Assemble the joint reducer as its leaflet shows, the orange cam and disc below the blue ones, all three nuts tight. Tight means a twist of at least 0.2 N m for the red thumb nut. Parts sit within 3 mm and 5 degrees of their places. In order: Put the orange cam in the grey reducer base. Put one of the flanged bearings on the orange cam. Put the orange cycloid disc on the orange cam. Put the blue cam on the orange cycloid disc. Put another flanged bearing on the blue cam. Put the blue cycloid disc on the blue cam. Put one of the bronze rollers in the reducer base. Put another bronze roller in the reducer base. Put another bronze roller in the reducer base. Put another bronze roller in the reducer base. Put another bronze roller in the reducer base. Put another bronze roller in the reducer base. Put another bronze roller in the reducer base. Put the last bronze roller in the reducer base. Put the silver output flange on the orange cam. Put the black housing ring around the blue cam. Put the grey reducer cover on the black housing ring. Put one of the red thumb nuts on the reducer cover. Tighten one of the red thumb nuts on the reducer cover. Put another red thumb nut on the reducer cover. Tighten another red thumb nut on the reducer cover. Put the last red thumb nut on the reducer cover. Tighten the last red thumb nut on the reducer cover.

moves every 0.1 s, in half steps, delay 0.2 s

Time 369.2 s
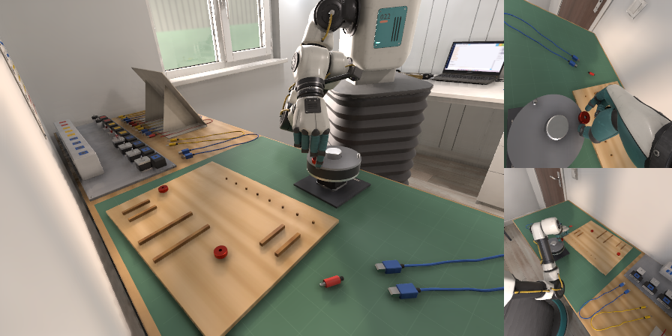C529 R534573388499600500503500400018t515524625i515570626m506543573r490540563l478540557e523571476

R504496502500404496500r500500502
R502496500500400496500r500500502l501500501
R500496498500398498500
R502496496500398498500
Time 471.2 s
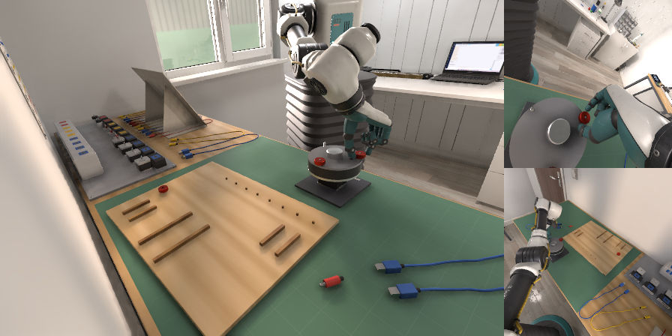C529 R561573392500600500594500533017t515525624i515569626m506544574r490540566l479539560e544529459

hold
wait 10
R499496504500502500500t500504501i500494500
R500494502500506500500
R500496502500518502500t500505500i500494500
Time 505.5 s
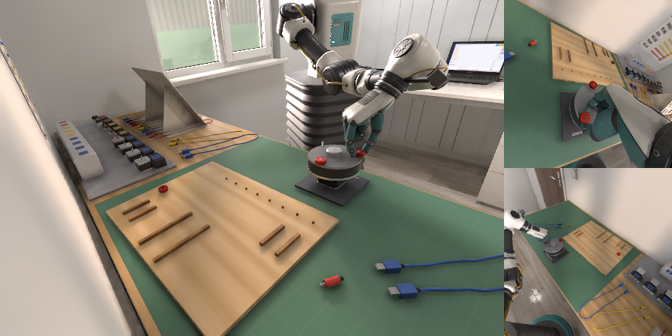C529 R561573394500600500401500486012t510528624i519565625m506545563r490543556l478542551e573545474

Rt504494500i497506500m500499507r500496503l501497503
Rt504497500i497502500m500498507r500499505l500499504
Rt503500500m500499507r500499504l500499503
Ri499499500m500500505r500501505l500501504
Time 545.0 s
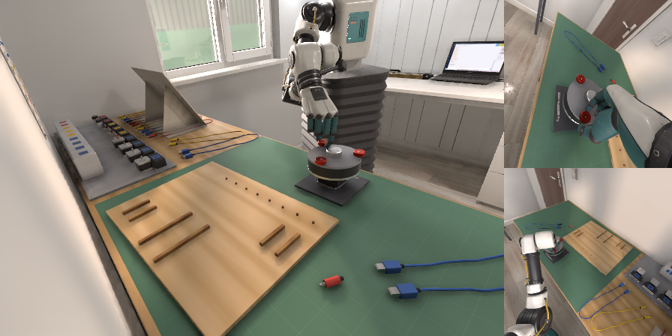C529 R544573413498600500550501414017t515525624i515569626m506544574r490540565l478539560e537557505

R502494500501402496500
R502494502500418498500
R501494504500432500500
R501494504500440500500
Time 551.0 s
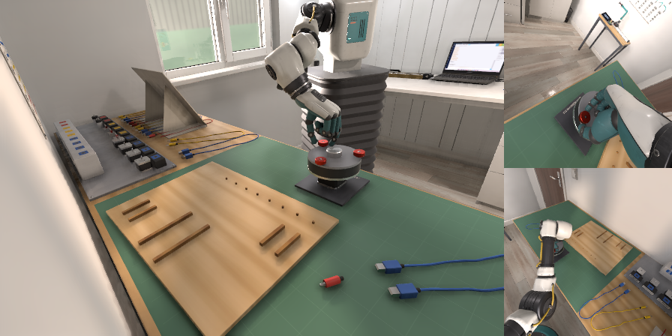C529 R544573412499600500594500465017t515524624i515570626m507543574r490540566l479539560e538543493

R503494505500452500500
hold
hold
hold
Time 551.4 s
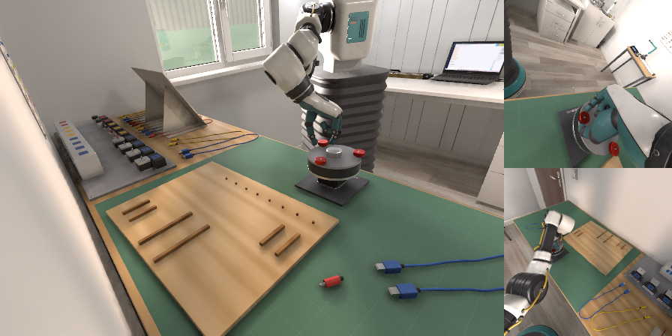C529 R544573412500600500600500497017t515524624i515570626m507543574r490540566l479539560e543531485

hold
hold
R502498502500502500500t500504501i500494500
R502498502500506500500
R501496504500518500500t500504500i500493499
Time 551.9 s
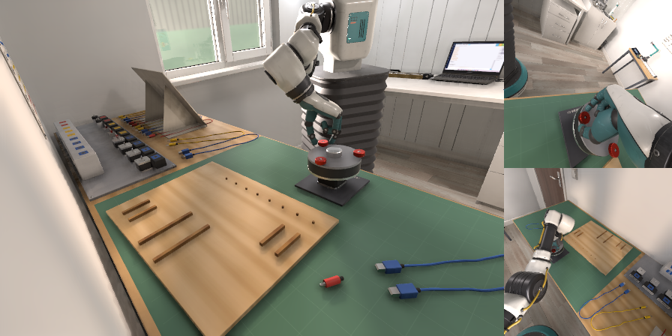C529 R544573412500600500600500496017t515524624i515569626m507543574r490540566l479539560e543531485

R501496504500530502500t500506500i500495500
R501496504500550502500t501504499i501495499
R501496504498568500500t502509498i501490498m500500498r500500498l500500498
R501498504498582498500t502513496i502485495m500500497r500500497
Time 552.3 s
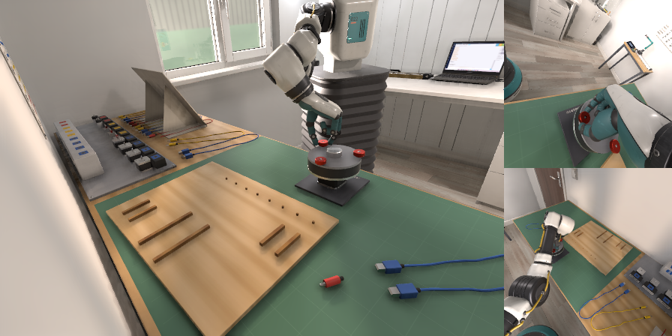C529 R544573412499600500598501481011t514528625i515565626m507543574r490540566l479539560e539539490

R501498504500594500500t503514496m500500497l501500497
R503496505500602500500t503513496m500500497r500500497
R503496505498606500500t503512497m500500497r500500497l501501497
R504496503498610500500m500500497
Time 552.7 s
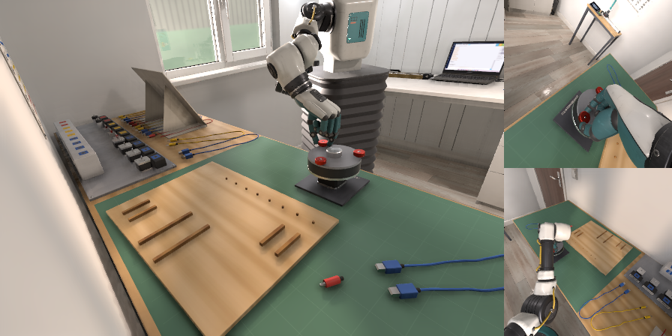C529 R544573412499600500570501428010t514529624i515564626m507543571r490540564l479539557e535554503

R504496503500610500500m500500497r500500497l500500498
R504496503500608500500m500500497l500500498
R504496503500608502500m500500497r500501497l500500498
R504496503502608502500
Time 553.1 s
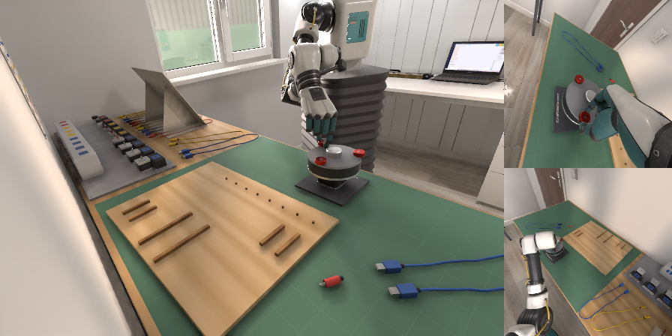C529 R544573413501600500491500400010t514529624i515564626m507544567r490540560l479540554e548563507

R504496503502608502500m500500497r500501498l500501498
R504496503502608502500
R506496501502608502500m500501498r499501498
R506496501502608500500
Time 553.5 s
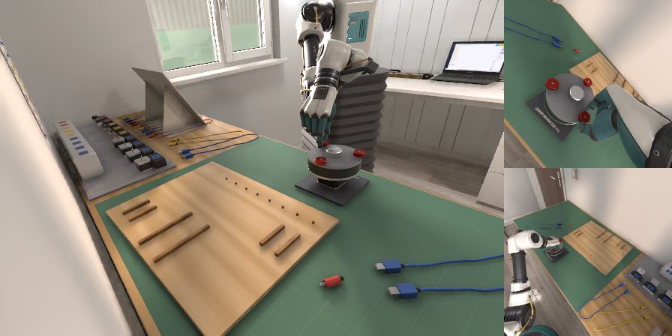C529 R544573413501600499432500427010t514529624i515564626m507544564r490541558l479541552e565561501

R506496501502606500500
R504494501502598502500
R504494503502582502500
R504494503502568500500
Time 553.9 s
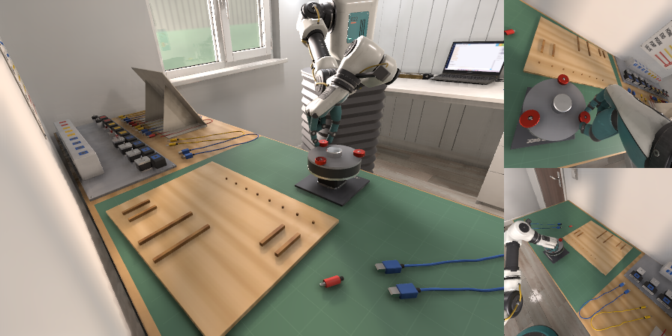C529 R544573413501600499400501493010t514529624i515564626m507545563r490542556l478541551e572547490

R504494501500562500500
R504494503500546500500
hold
hold
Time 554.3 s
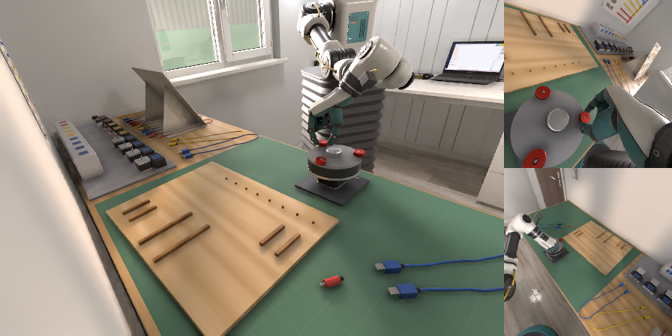C529 R544573413499600499410500543010t513529624i515564626m507545563r490542556l478541551e574531482

hold
R504494503500494500500t503509498i501490497r500501500l500501500
R504494501502484500500t501503499i501497499l500501500
R504494501502462500500t500499500i500501500r500499500l500499500
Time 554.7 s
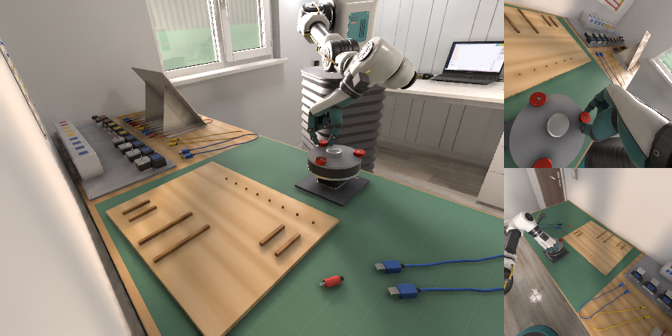C529 R544573413500600499411500545010t514529624i515564626m507545563r490542556l478541551e573530482

R504494503500442500500t500496500i500503500r500499500l500499500
R503496505500422500500t500495500i500504500
R503496505500410500500
R501498504500400500500
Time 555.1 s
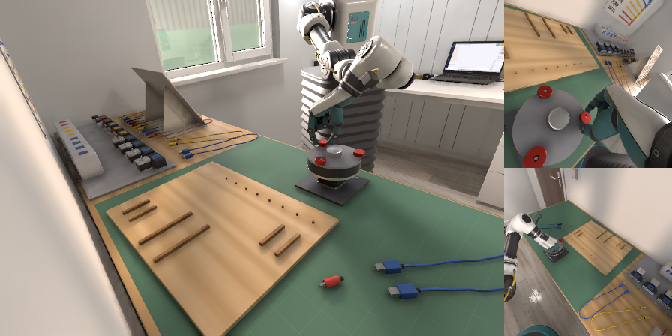C529 R544573412500600500400500508016t514526624i515568626m507545563r490541556l478541551e573544489

R499496504500392500500m500499505r500499502l501499502
R500496502500386502500t501500500m500499506r500499506l501499505
R502496502500386502500m499500506
R502496502500384500500m499500506
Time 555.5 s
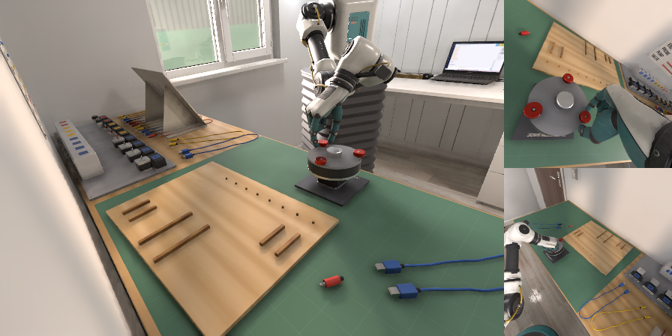C529 R544573413500600500415500447018t514524624i515570626m507544565r490541558l478540552e566560500

R502494502500384500500m500500502r500500502l500500502
R502494502500384500500m500500502r500500502
R502496502500386498500m500500502r500500502l500500502
R502496502500384498500r500500502
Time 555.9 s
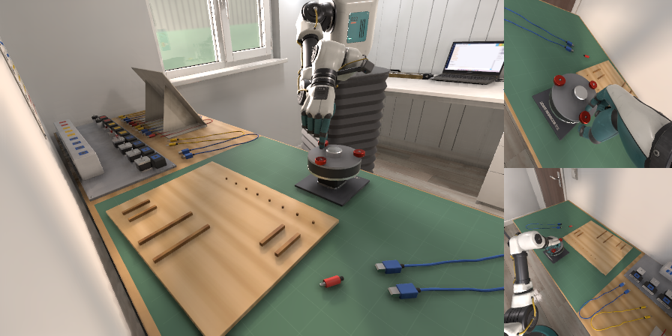C529 R544573413499600500482500402018t515524624i515570626m506543571r490540563l478540557e549563506

R502496500501384496500m500500502r500500502l500500502
R502494500501386496500m500500502
R500492502500392498500l501500501
R500494502500402498500l501499501
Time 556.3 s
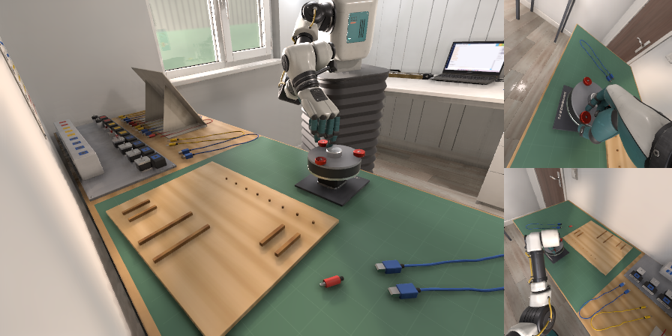C529 R544573413499600500559501419018t515524624i515570626m506543573r490540565l478540559e536554502

R502494502500420498500
R504494503500434498500
R501494504500440500500
R501494504500454500500
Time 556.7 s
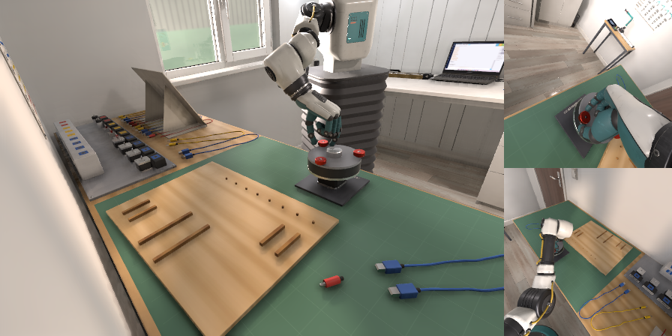C529 R544573412500600500596500471018t515524624i515570626m506543574r490540566l479539560e539540490

R503494505500476500500
hold
hold
hold
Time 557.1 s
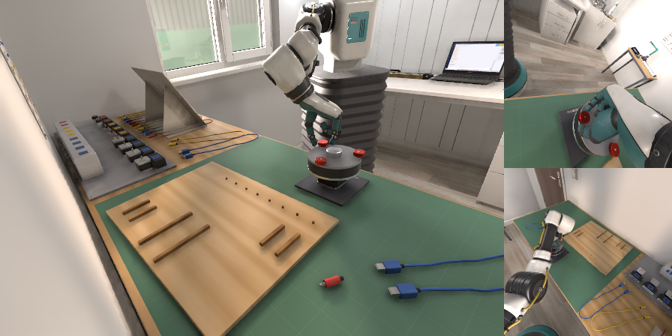C529 R544573412500600500600500497018t515524624i515570626m506543574r490540566l479539560e543531485

hold
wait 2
R503498505
hold
hold
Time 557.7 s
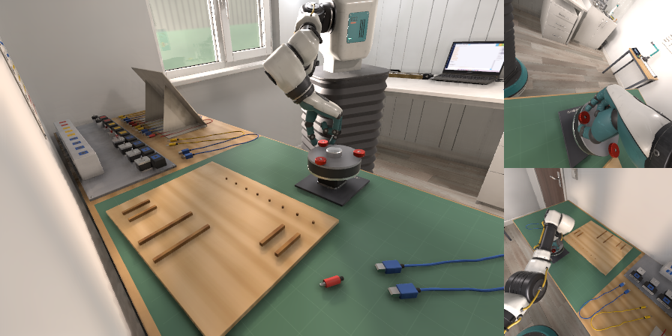C529 R544573412500600500600500497018t515524624i515570626m506543574r490540566l479539560e543531485

hold
R503496505500502500500t500505500i500493499
R501496504500506500500
R501496504500518500500i500494500
R502496502500530500500t500499500i500498500
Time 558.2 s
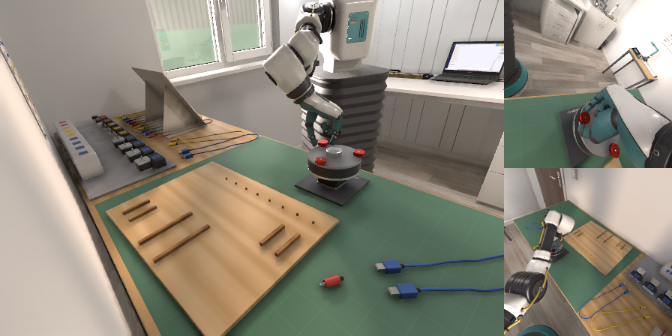C529 R544573413500600500600500496014t515526624i515567625m506543574r490540566l479539560e543532486

R501496504500552502500t501504499i501496499m500500499l500500499
R501496504500568500500t501510497i501492497m500500497r500500497l500500498
R501496504498580500500t502513497i502488496l501500497
R502496502498594500500t502512497m500500497r500500497
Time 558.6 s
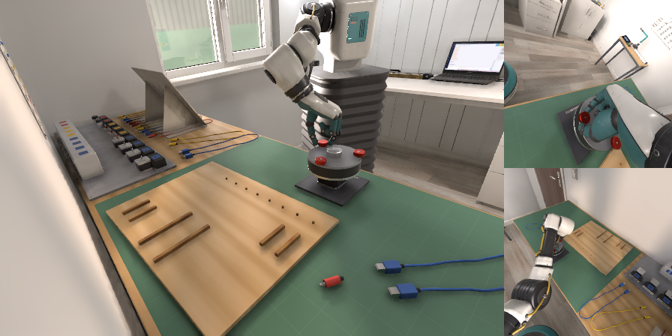C529 R544573412499600500595501468012t515527624i515564625m506543574r490540566l479539560e537544494

R504496503498604500500i502488497m500500497r500500497l501501497
R504496503500606500500m500500497r500500497
R504496503500606500500m500500497l500500498
R504496503500606500500m500500497r500500497l500500498
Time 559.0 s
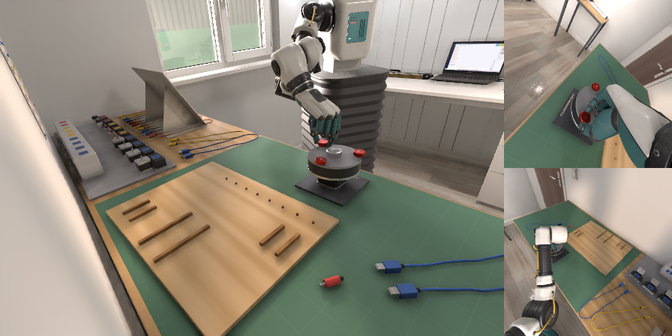C529 R544573413499600500546500411010t514529624i516564625m507543569r490540561l479540555e537558505

R504496503500608500500
R504496503500608500500i501488496m500500497r500501497l500501498
R504496503500610500500
R504496503502610502500
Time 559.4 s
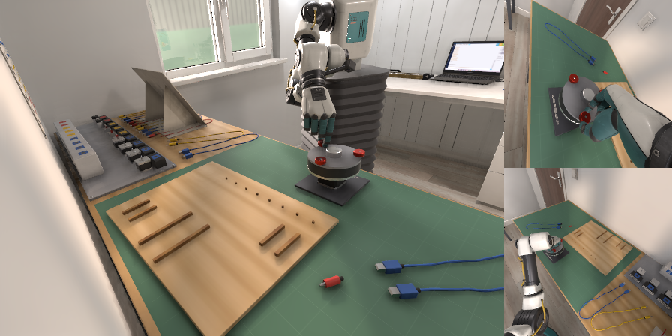C529 R544573413501600499473500404010t514529624i516564625m507543566r490540558l479540553e553564506

R504496503502608502500t503511497m500501498r500501499l500501499
R504496503502608502500
R504496503502608500500
R504494503502606500500m500501499r499501499l500501499
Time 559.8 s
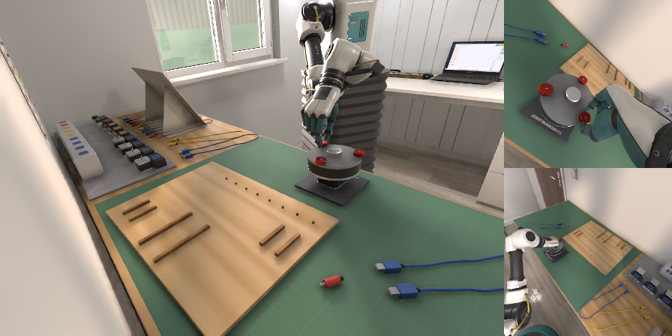C529 R544573413500600499419500441010t515529624i516564625m507544564r490541557l478541552e568558499

R504494503502598500500
R505494503502582500500
R505494503502568500500
R504494503502562498500
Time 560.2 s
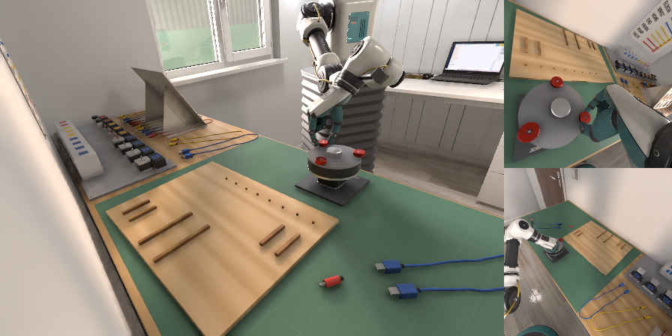C529 R544573412500600499401500515011t514529624i515564625m507545563r490542556l478542551e573543488

R504494503502544498500
R503494505500522500500
R503494505500506500500
hold
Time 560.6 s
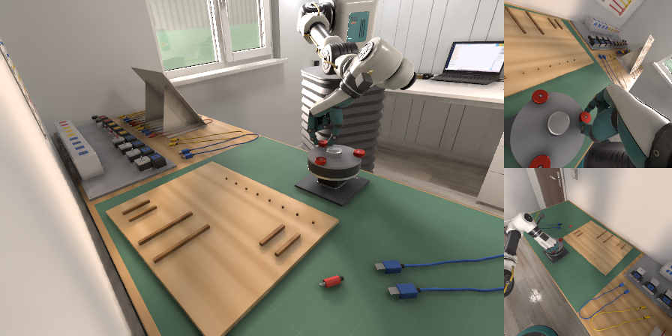C529 R544573412499600500410500544010t514529624i515564625m507545563r490542556l478542551e574529482

hold
R504494503500494500500t502507499i501491498r500501500
R504494503500484500500t500502500i500497500r500501500
R504494503500464500500t500499500i500501500r500499500
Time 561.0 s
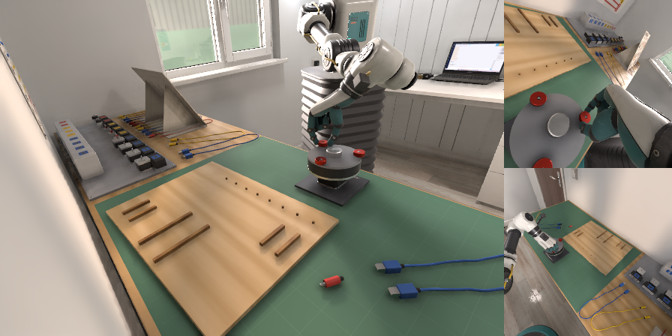C529 R544573413500600500411500545011t515529624i515564625m507545563r490542556l478542551e574530482

R504496503500442500500t499497500i500503500r500499500
R503496505500422500500
R501498504500410500500t500498500
R499498504500402500500
